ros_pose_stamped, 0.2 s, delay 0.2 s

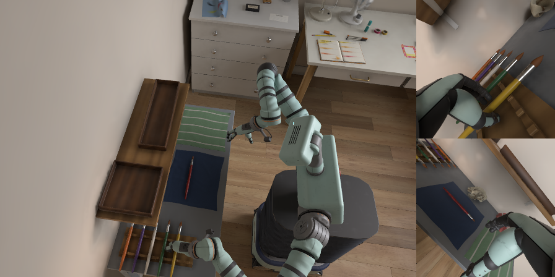R 428 -124 994, 0 0 -100, 100 0 0, 81, tips 13 -10 103, 18 89 104, 3 90 105. L 641 324 823, 26 -1 -96, -96 2 -26, 25, tips 13 -20 105, 18 -58 105, 4 -59 106. Base. Camera 523 629 2111, 3 -55 -83, -99 -12 4
right_pose: {position: {x: 0.4285, y: -0.1238, z: 0.9945}, orientation: {x: -0.707, y: -0.707, z: 0.001, w: 0.000}}
right_gripper: {position: 0.0806}
right_thumb: {thumb_x: 0.0126, thumb_y: -0.0103, thumb_z: 0.1033}
right_index: {index_x: 0.0178, index_y: 0.0890, index_z: 0.1043}
right_middle: {middle_x: 0.0034, middle_y: 0.0896, middle_z: 0.1053}
left_pose: {position: {x: 0.6410, y: 0.3243, z: 0.8232}, orientation: {x: -0.693, y: 0.708, z: -0.095, w: 0.093}}
left_gripper: {position: 0.0254}
left_thumb: {thumb_x: 0.0126, thumb_y: -0.0204, thumb_z: 0.1047}
left_index: {index_x: 0.0177, index_y: -0.0581, index_z: 0.1054}
left_middle: {middle_x: 0.0039, middle_y: -0.0586, middle_z: 0.1058}
base: {forward: 0.0000, left: 0.0000, turn_left: 0.000}

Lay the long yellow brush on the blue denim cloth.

right_pose: {position: {x: 0.4284, y: -0.1239, z: 0.9945}, orientation: {x: -0.707, y: -0.707, z: 0.001, w: 0.000}}
left_pose: {position: {x: 0.6409, y: 0.3244, z: 0.8232}, orientation: {x: -0.693, y: 0.708, z: -0.094, w: 0.093}}
left_gripper: {position: 0.0059}
left_thumb: {thumb_x: 0.0127, thumb_y: -0.0308, thumb_z: 0.1048}
left_index: {index_x: 0.0177, index_y: -0.0483, index_z: 0.1055}
left_middle: {middle_x: 0.0039, middle_y: -0.0475, middle_z: 0.1059}
